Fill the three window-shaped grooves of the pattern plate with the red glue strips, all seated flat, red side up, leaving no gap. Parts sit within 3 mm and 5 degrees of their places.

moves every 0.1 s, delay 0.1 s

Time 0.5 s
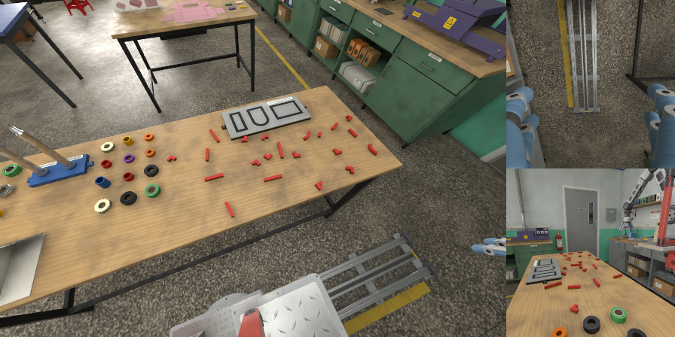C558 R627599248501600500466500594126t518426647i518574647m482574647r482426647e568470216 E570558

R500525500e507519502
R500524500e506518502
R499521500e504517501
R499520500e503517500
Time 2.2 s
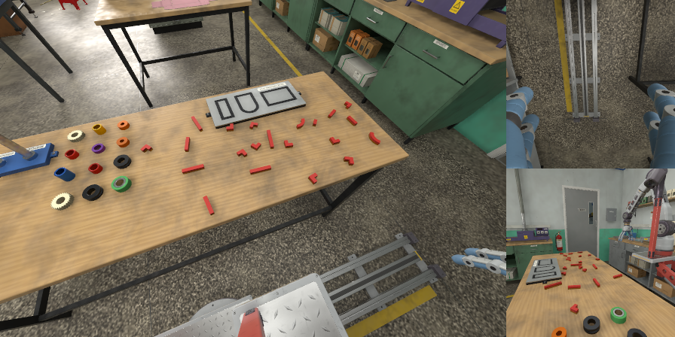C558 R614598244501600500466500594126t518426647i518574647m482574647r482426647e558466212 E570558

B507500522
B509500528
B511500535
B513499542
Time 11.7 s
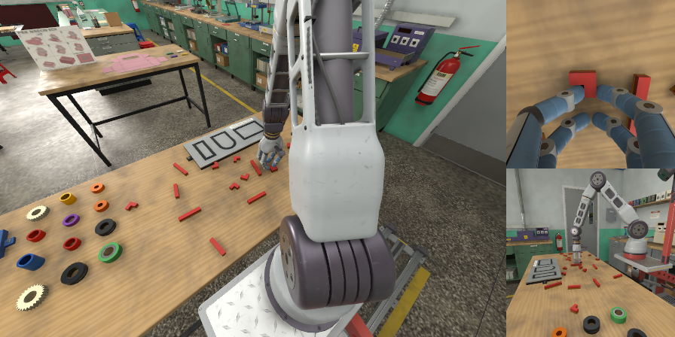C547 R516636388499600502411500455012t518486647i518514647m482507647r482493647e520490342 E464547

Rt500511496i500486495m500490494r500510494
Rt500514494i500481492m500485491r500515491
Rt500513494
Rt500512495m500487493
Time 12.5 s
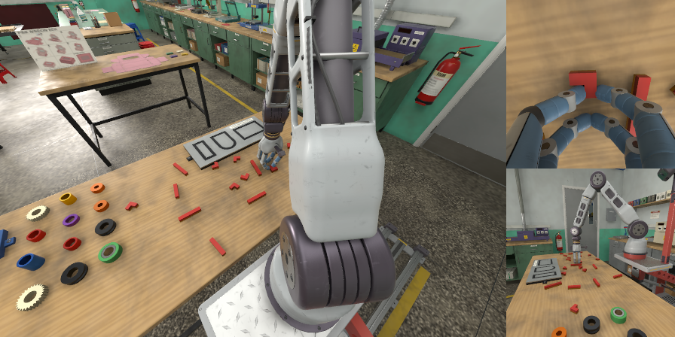C547 R516636388499600502411500455008t518489646i518512647m482506645r482495645e520490341 E464547

R499479500
R497475502500502500500
R489480509500507500500
R479489518500514500500
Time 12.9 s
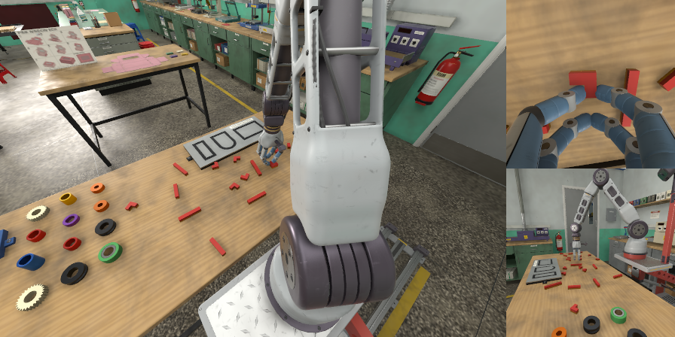C547 R514627388499600503409500458008t518489646i518512647m482506645r482495645e520485336 E464547

R467496528500522501500
R457498535500527501500
R452500539499530501500
R452500539499531501500
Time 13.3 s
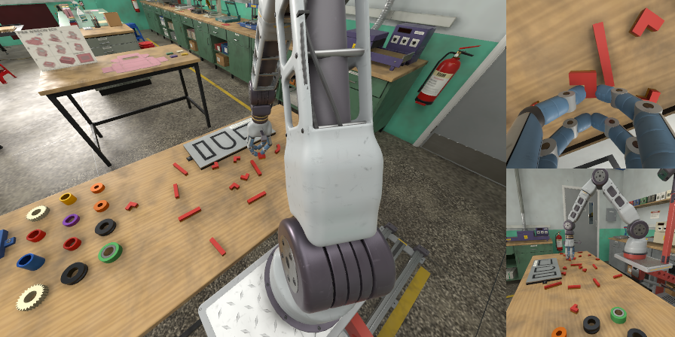C547 R499625401499600503400499490008t518489646i518512647m482506645r482495645e511491341 E464547

R452501540500531502500
R451501540500531502500
R451501540499532501500
R452501539499532501500
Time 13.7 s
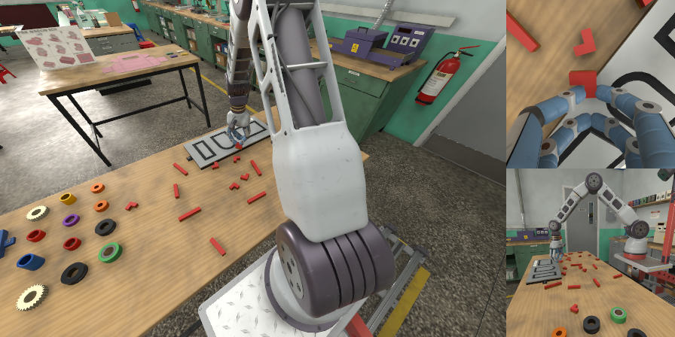C547 R478625418498600502407497536008t518489646i518512647m482506645r482495645e500503350 E464547

R453502539499531502500
R455503537499529502500
R464505529500523501500
R475505520500516501500
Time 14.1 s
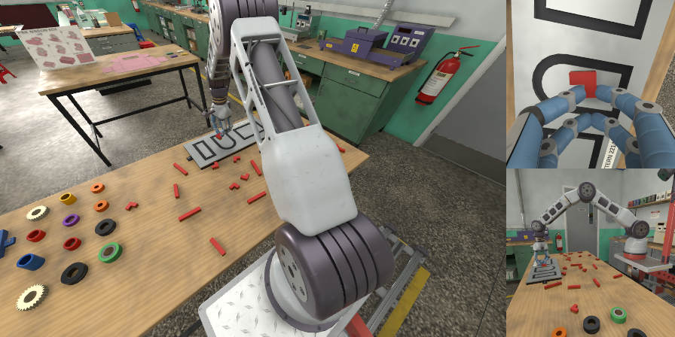C547 R458626434497600501432497573008t518489646i518512647m482506645r482495645e490518358 E464547

R488503511500508501500
R496502504
R499500501
hold
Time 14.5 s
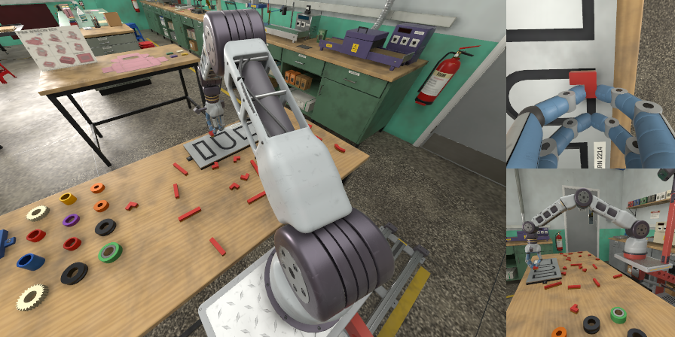C547 R453627438496600501440497580008t518489646i518512647m482506645r482495645e489523360 E464547

hold
R501500500500501500500
hold
hold
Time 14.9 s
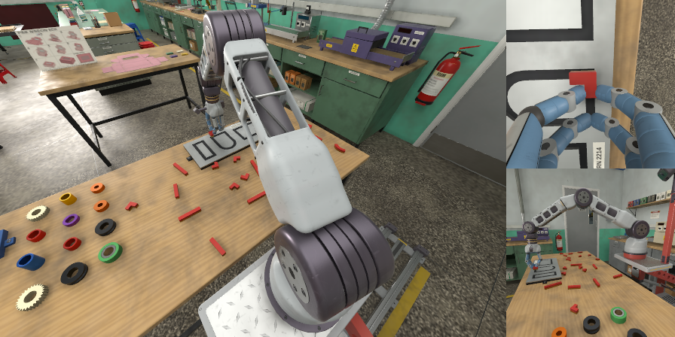C547 R454628439496600501440497580008t518489646i518512647m482506645r482495645e489523360 E464547

R500504500500500499500
R501507501499500498500
R501509501
R501509500
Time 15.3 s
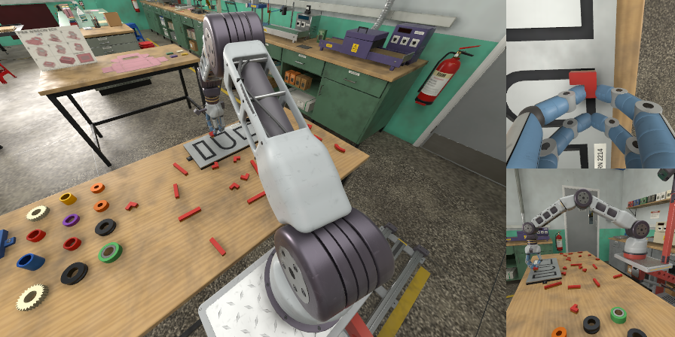C547 R454630439498600500440499580008t518489646i518512647m482506645r482495645e488525361 E464547

R500507500
R500505500
R500503500
R500503500
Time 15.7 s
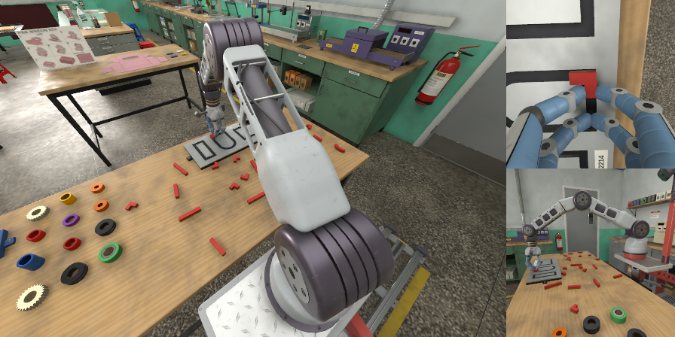C547 R454632439498600500440499580008t518489646i518512647m482506645r482495645e488526362 E464547

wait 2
R500501500t500509496i500486494m500490495r500510495
R500502500t500503499i500495499m500496499r500503499
Rt500499500i500501500m500501500r500499500
hold
Rt500499500i500501500
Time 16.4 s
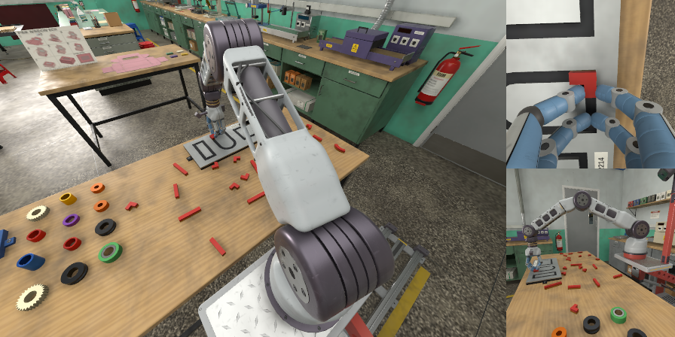C547 R454633439498600500440498580011t518487647i518514647m482507646r482493646e488526362 E464547

Rt500499500i500501500m500501500r500499500
R501499501t500497500i500503500m500503500r500497500
R502497501t500492500i500508500m500509500r500491500
R502493501t500489500i500511500m500513501r500487501
R500490500t500490500i500511500m500514501r500485501
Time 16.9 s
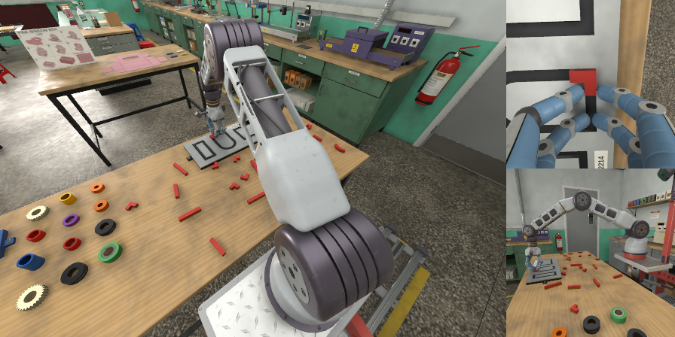C547 R454632439498600500440499580020t518482647i518518647m482512646r482488646e488526362 E464547

R500487500t500495500i500506500m500510501
R503485499500499500500i500502500m500506500
R514488496500494500500
R527493491500489500500
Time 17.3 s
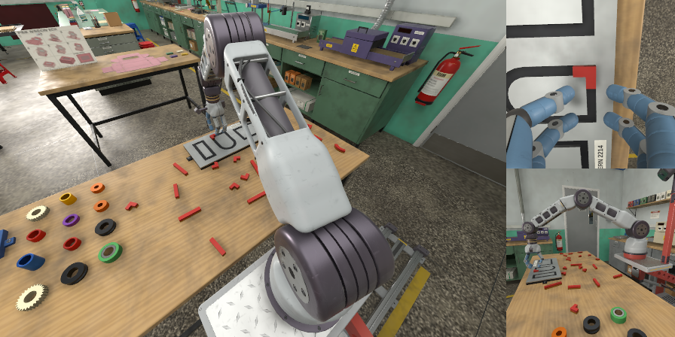C547 R456626439498600501439498579035t518475647i518526647m482524647r482476647e490521360 E464547

R542496486500483500500
R554498483500477500500
R559500481501475500500
R560500480501475500500
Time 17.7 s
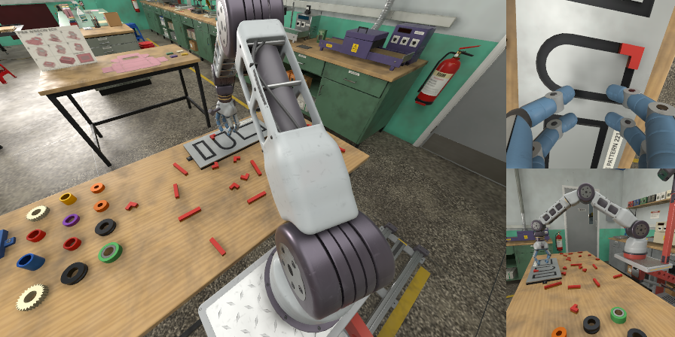C547 R475625432498600501419498559035t518475647i518526647m482525646r482475647e502509356 E464547

R561499479500474500500
R561500480500474500500
R560500480501474500500
R560500480501475499500
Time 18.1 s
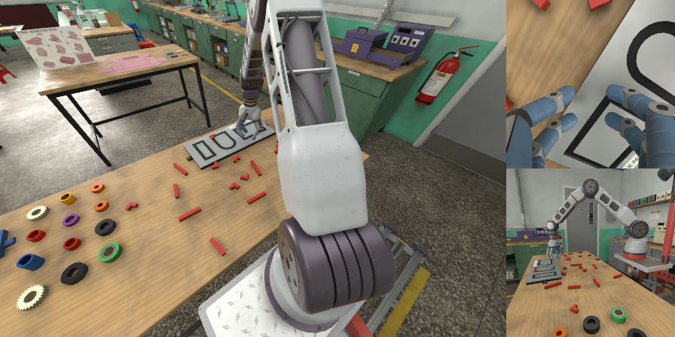C547 R501625424497600501403497524035t518475647i518526647m482525646r482475647e516500352 E464547

R561499480501475499500
R561500480500474499500
R560500480500474499500
R559501481501474499500
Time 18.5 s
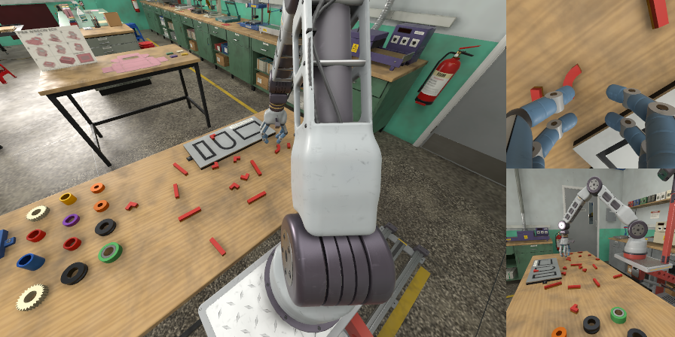C547 R528625415498600501401498486035t518475647i518526647m482525646r482475647e529495347 E464547

R559504481501475499500
R556509481501476499500
R545513485501481499500
R531514490500487499500
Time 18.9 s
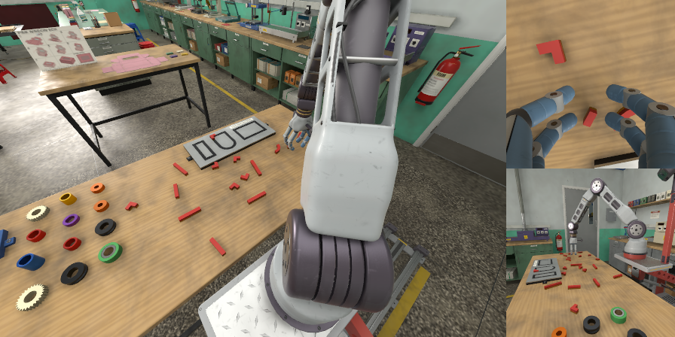C547 R552628407498600503412499452035t518475647i518526647m482525646r482475647e542494345 E464547

R515511495500493499500
R505506498
hold
hold
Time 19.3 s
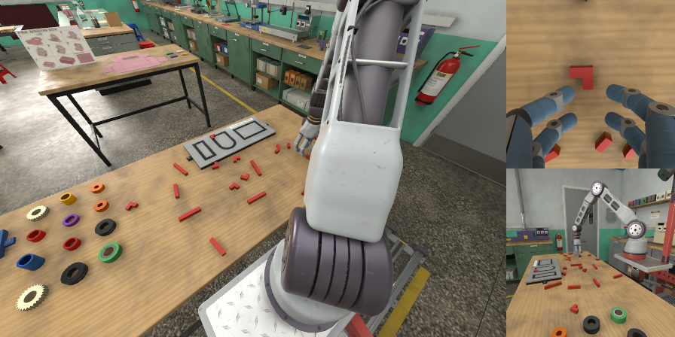C547 R558632405498600503417500444035t518475647i518526647m482525646r482475647e545496346 E464547

hold
R501505500t500503500i500496500m500497500r500504500
R502511499t500505500i500495500m500495500r500505500
R502512500t500505500i500495500r500505500
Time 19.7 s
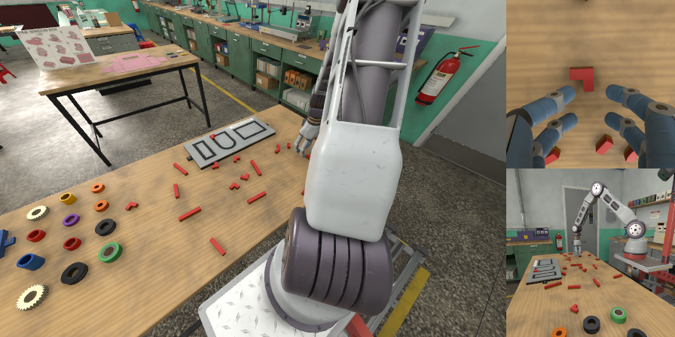C547 R559634404499600503417500445030t518477647i518523647m482523646r482478647e545497347 E464547

R501509500t500505500i500495500m500495500r500505500
Rt500505500i500495500m500495500r500505500
R500501500500499500500t500505500i500495500m500495500r500505500
Rt500505500i500495500m500495500r500505500
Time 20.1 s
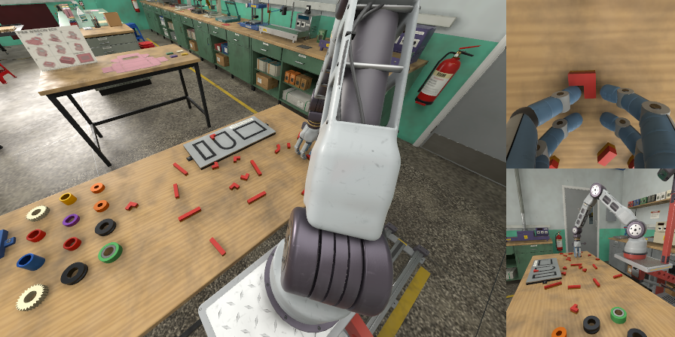C547 R559636405499600502417500444018t518484647i518518647m482517646r482483647e546498348 E464547

Rt500505500i500495500m500495500r500505500
Rt500505500i500495500m500495500r500505500
Rt500505500i500495500m500495500r500505500
Rt500499500i500499500m500495500r500505500
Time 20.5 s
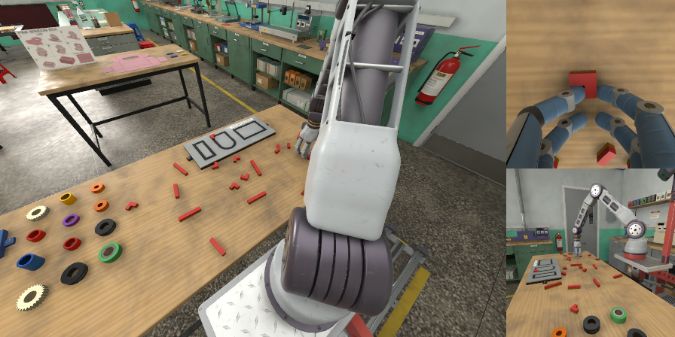C547 R559636405499600502417500444010t518488647i518514647m482512647r482489647e546498348 E464547

Rt500499499m500495500r500505500
Rm500495500r500505500
Rt500502500i500497499m500499500r500501500
Rt500507498i500491497m500494497r500506497
Rt500511496i500485494m500488494r500512493
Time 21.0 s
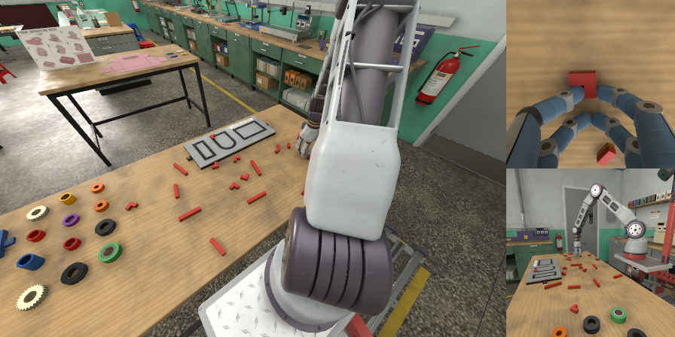C547 R559636405499600502417500444010t518487647i518513647m482507647r482493647e546498348 E464547

Rt500513495i500481492m500485492r500516492
Rt500512495i500482492
Ri500482492
hold
R500499500
R500493500
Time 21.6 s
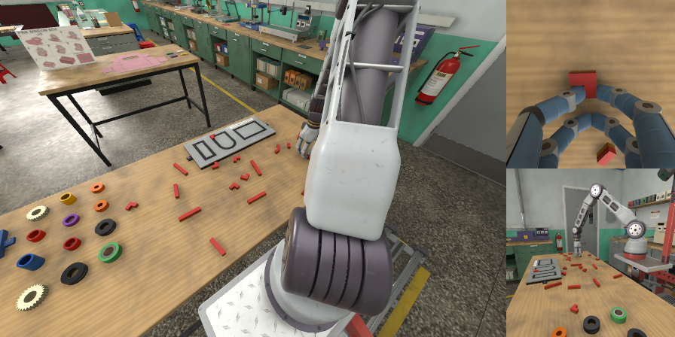C547 R559636405499600502417500444008t518488647i518512647m482506646r482495646e546498348 E464547

R500486500
R499479500
R496475501
R487479506
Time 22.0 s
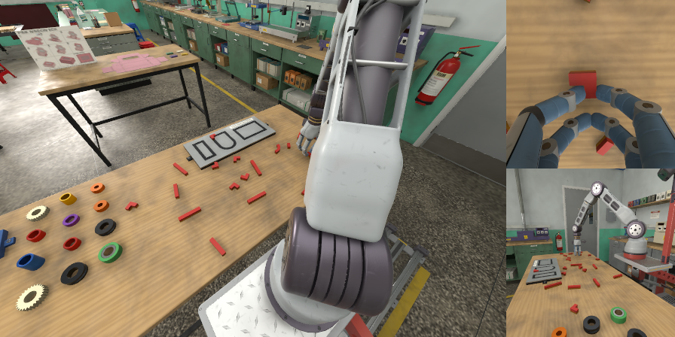C547 R559630405499600503417500444008t518488647i518512647m482506646r482495646e544493344 E464547

R475488511
R459495518499499500500
R448498523
R442501525499499500500
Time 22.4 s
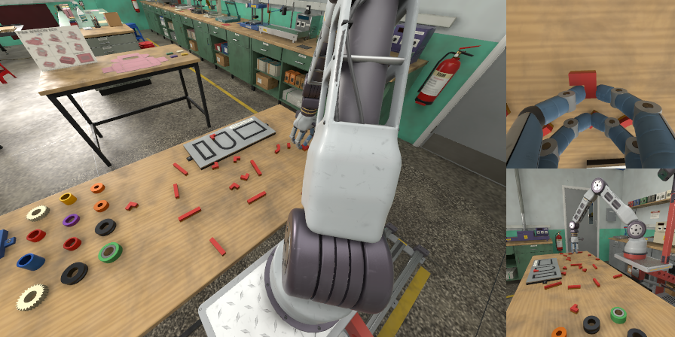C547 R545625410499600502418500443008t518488647i518512647m482506646r482495646e535494346 E464547

R441500525499499500500
R440501525499499500500
R441500526
R441500526500499500500
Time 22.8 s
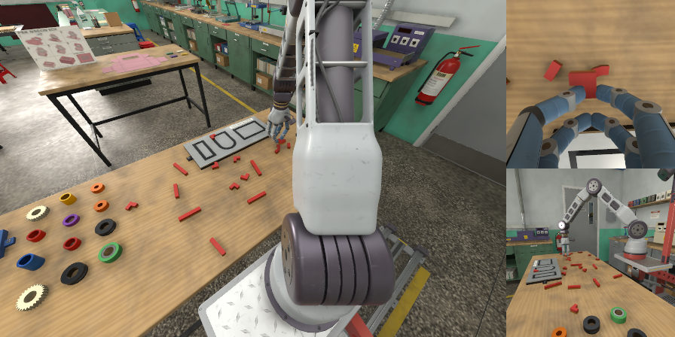C547 R519625421499600500418500442008t518488647i518512647m482506646r482495646e521500352 E464547

R441501525
R442503525499499500500
R445505524499499500500
R456507519500499500500
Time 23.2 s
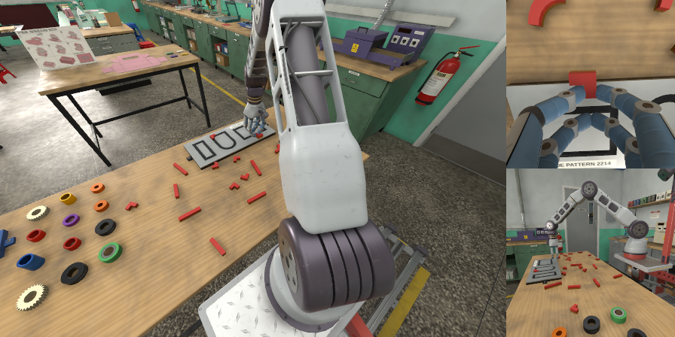C547 R494625432500600499419499441008t518488647i518512647m482506646r482495646e508510358 E464547

R470508513
R485506507
R495503502
R500501500
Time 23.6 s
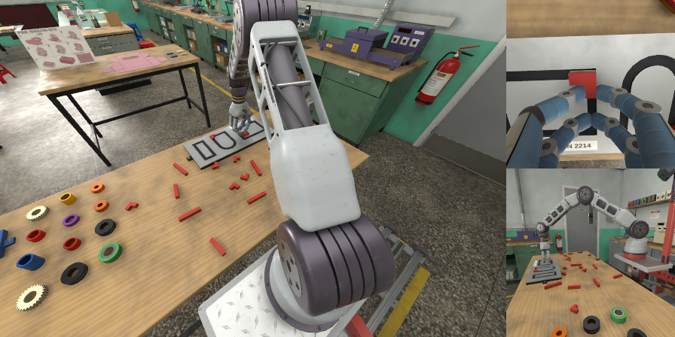C547 R483628437500600499420500441008t518488647i518512647m482506646r482495646e503515361 E464547

hold
hold
hold
R500502500501500500500
R500505500
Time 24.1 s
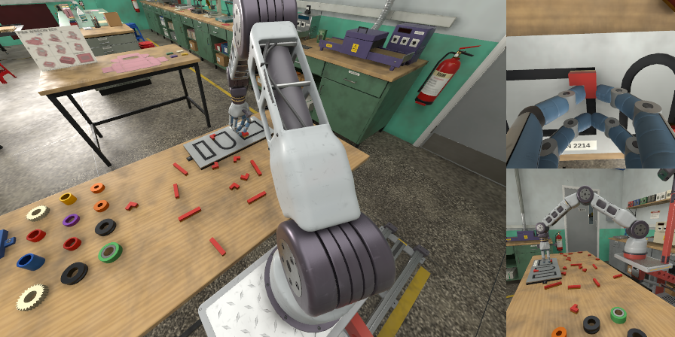C547 R483629437500600500420500441008t518488647i518512647m482506646r482495646e503515361 E464547

R500507500501500500500
R500508500
R500507500
R500506500
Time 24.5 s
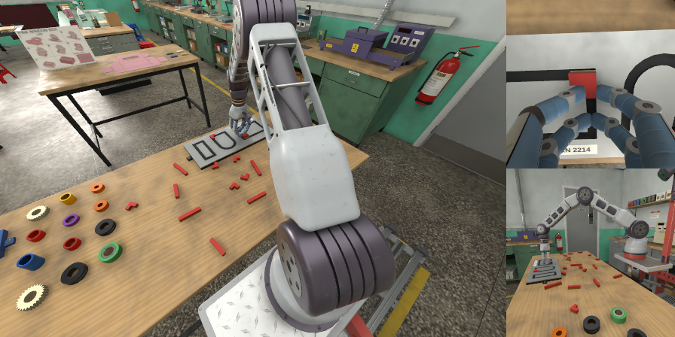C547 R483632437500600501420500441008t518488647i518512647m482506646r482495646e503516361 E464547

R500503500
R500502500
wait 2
R500498500
R500494500
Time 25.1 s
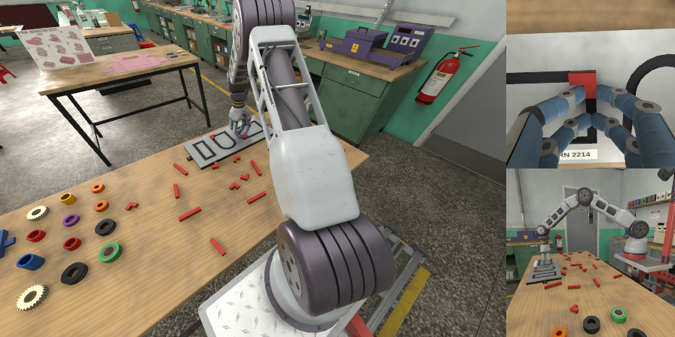C547 R483633437500600501420500441008t518488647i518512647m482506646r482495646e503517361 E464547

R500490500
R500488500
R500492500
hold
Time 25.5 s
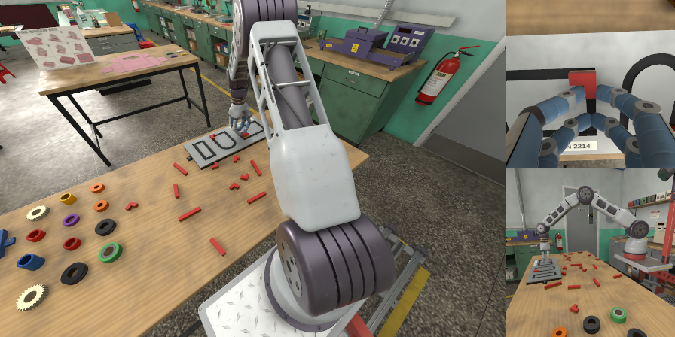C547 R483628437500600501420500441008t518488647i518512647m482506646r482495646e503514360 E464547

hold
hold
R500502500
R499505500501500499500
R499507500
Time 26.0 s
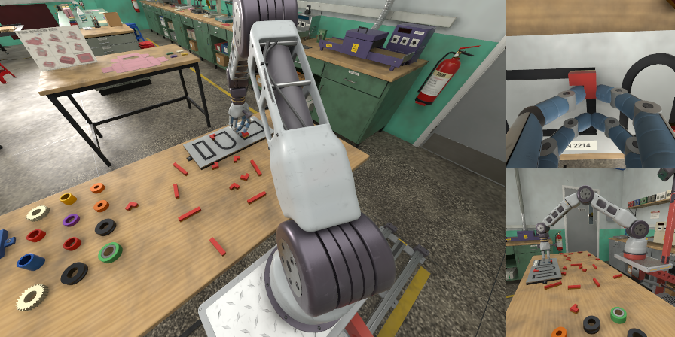C547 R483630437500600501420501441008t518488647i518512647m482506646r482495646e503515360 E464547

R500508500
R501507500
R500505500
R500503500
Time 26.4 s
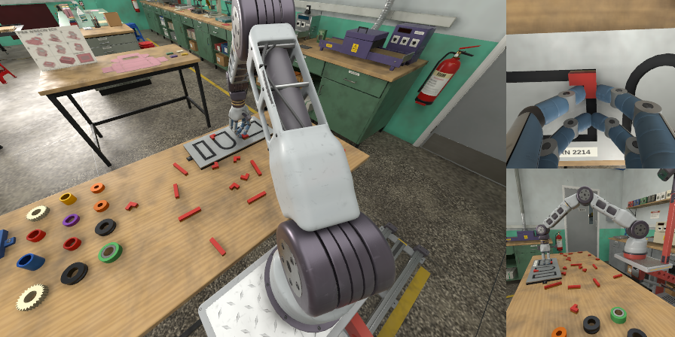C547 R483632437501600502420501441008t518488647i518512647m482506646r482495646e503516361 E464547

R500503500
hold
hold
R500498500
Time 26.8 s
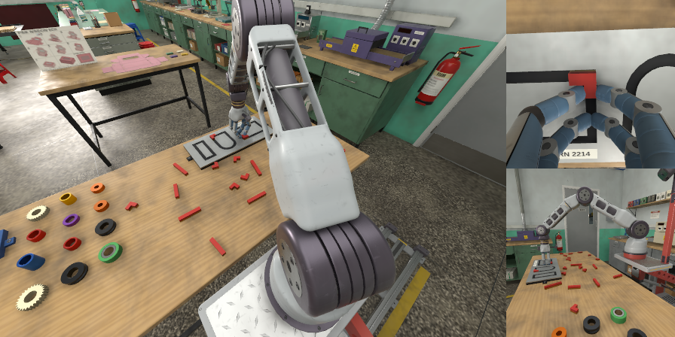C547 R483633437501600502420501441008t519488647i518512647m482506646r482495646e502517361 E464547

R500494500
R500489500
R500488500
R500492500
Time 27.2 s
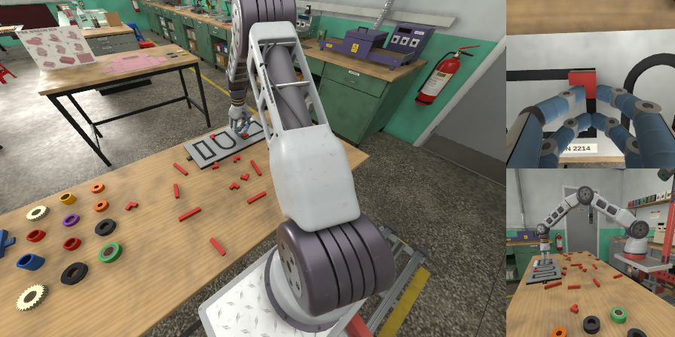C547 R483629437501600502420501441008t519488647i518512647m482506646r482495646e503514360 E464547

hold
hold
hold
R500503500
R500505500500499500500
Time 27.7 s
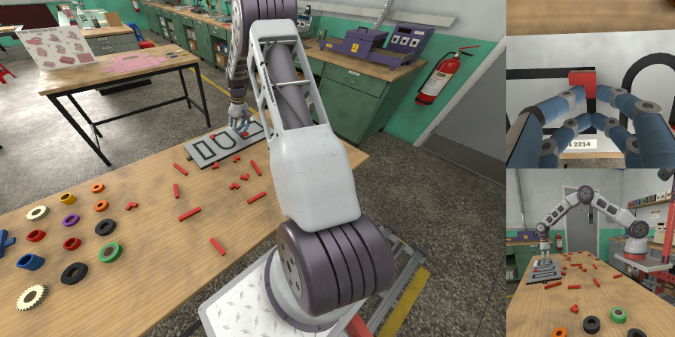C547 R483629437501600502420501441008t519488647i518512647m482506646r482495646e503514360 E464547

R500507500
R500508500
R500508500
R500505500
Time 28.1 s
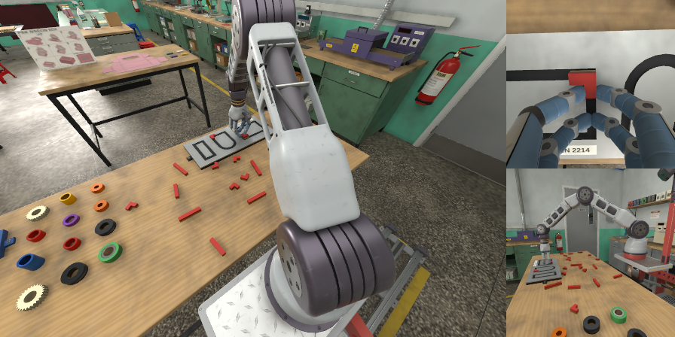C547 R483632437501600502420501440008t519488647i518512647m482506646r482495646e503516361 E464547

R500503500t500513494i500483493
R500502500
hold
hold
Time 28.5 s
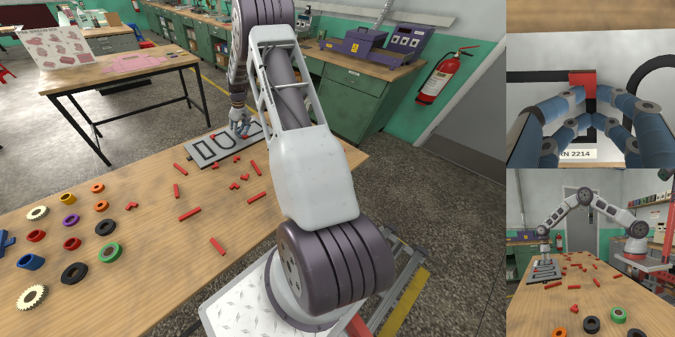C547 R483633437501600502420501440008t519489647i518512647m482506646r482495646e502516361 E464547

R500498500
R500494500
R500489500
R500488500
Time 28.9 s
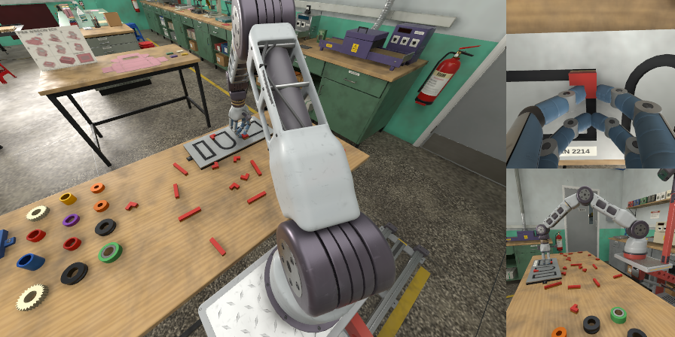C547 R483630437501600502420501440008t519489647i518512647m482506646r482495646e503515360 E464547

R500492500
hold
hold
hold
R500503500
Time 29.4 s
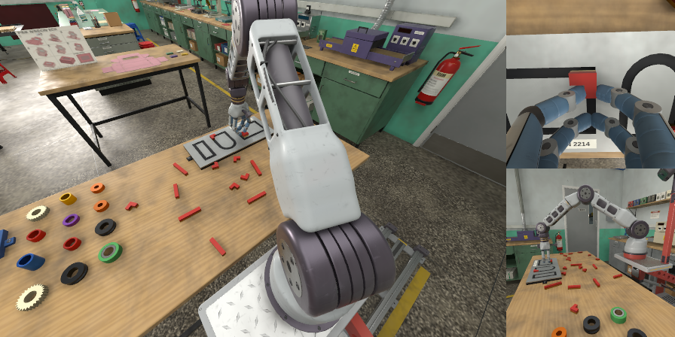C547 R483628437501600502420501440008t519489646i518512647m482506646r482495646e503514360 E464547

R500506501499500501500
R500508501
R501508500
R500506500
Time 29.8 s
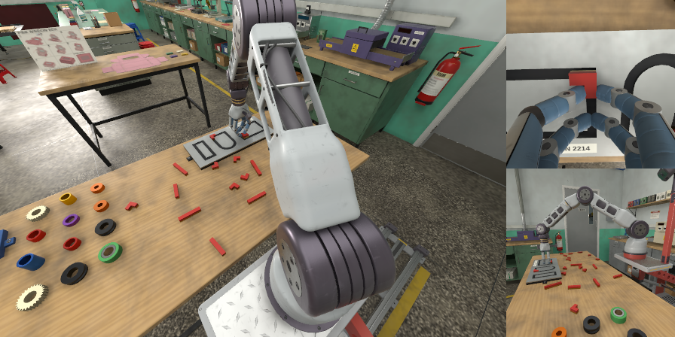C547 R483631437500600501420500440008t519489646i518512647m482506646r482495646e503516361 E464547

R500505500
R500504500
hold
hold
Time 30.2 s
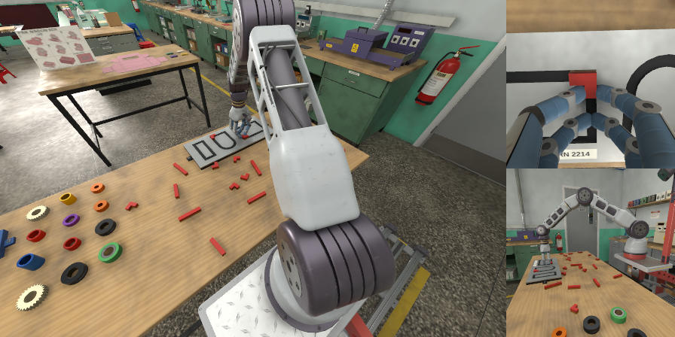C547 R483633437500600501420500440008t519489646i518512647m482506646r482495646e503517362 E464547

R500502500t500506498i500491497m500493497r500507497
Rt500499500i500499500m500499500r500501500
Ri500501500m500501500r500499500
hold
Rt500500499i500502500m500501499r500499499
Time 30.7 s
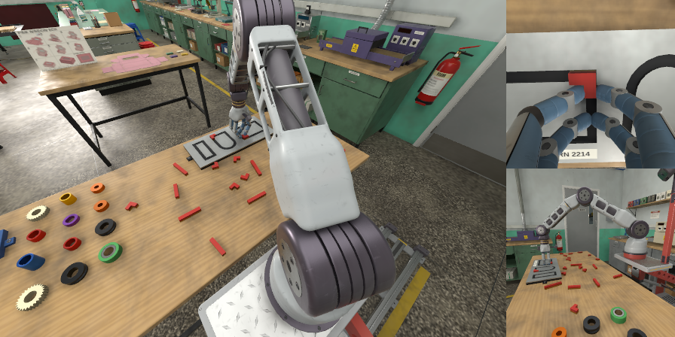C547 R483633437500600501420500440010t519487647i518513647m482508646r482493646e503517362 E464547

Rt500499499
Rt500495500i500506500m500505500r500495500
Rt500490500i500510500m500511500r500488500
Rt500486500i500515500m500514501r500485501
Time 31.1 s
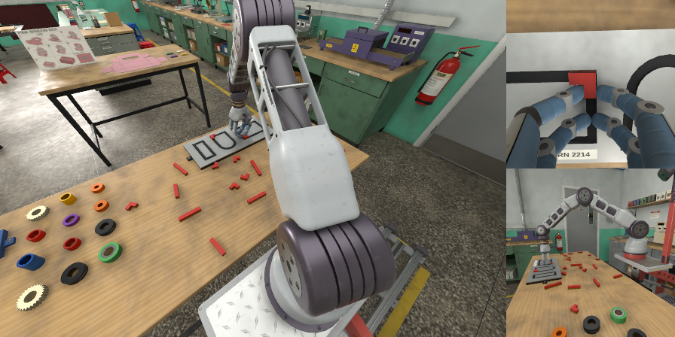C547 R483633437500600501420500440015t519485646i518515646m482510646r482491646e503517362 E464547

Rt500484500i500516500m500513501r500486501
Rt500488500i500514500
R500501500t500497500m500506500r500493500
Rt500505501i500503501m500505501r500494501
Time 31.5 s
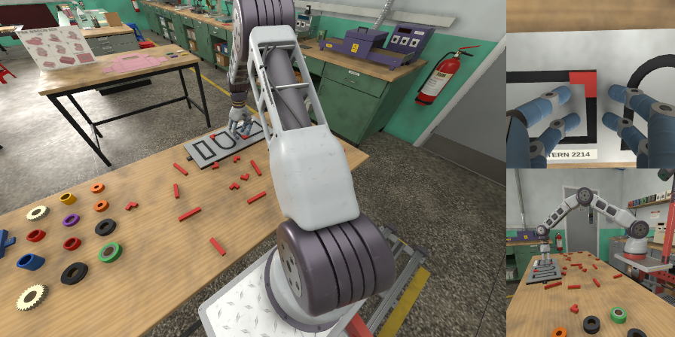C547 R483633437500600501420500440048t519468646i518532646m482523646r482478646e503517362 E464547

Rt500507501i500496501
Ri500494501m500503501r500496501
R500502500t500501500i500498500m500501500r500499500
R500501500t500501500i500496500m500499500r500501500
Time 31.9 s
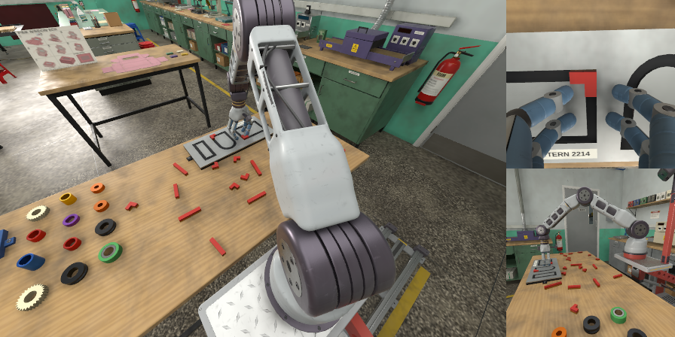C547 R483633437500600501420500440041t519474647i518531647m482526647r482473647e503517362 E464547

R499499501t500502499m500498499
R499496502t500507498i500491498m500491498r500508498
R499492501t499500500i500497500m500499500r500501500
R500488500t500498500m500502500
